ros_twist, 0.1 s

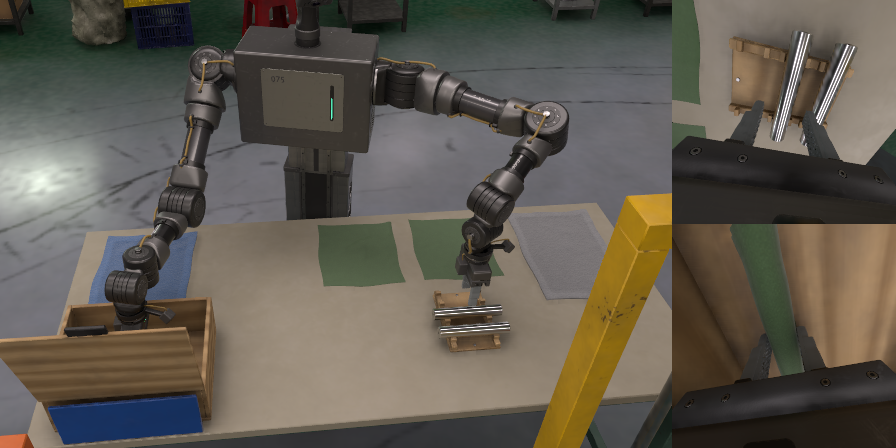R 674 -299 34, 5 1 -100, 97 25 5, 33. L 412 475 104, 0 0 -100, 97 25 0, 51. Base. Camera 1610 294 1259, -77 -10 -63, -15 99 1

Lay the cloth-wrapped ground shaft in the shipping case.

right_twist: {linear: {x: 0.000, y: 0.000, z: 0.000}, angular: {x: 0.00, y: 0.00, z: 0.00}}
right_gripper: {position: 0.047}
left_twist: {linear: {x: 0.007, y: 0.002, z: -0.068}, angular: {x: 0.00, y: 0.00, z: 0.00}}
left_gripper: {position: 0.051}
cmd_vel: {linear: {x: 0.000, y: 0.000}, angular: {z: 0.00}}
